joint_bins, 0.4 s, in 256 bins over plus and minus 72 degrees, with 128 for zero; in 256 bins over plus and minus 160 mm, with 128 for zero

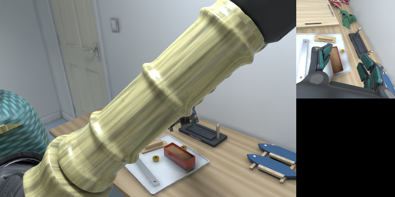R joints 142 33 28 128 50 15 68, 695 -88 217, 52 44 -73, 75 -65 14, 82. Torso joints 559. Base. Camera -14 -638 730, 64 66 -41, 69 -72 -9

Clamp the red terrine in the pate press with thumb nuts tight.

124 114 113 116 124 90 116 187 128 128 128 128
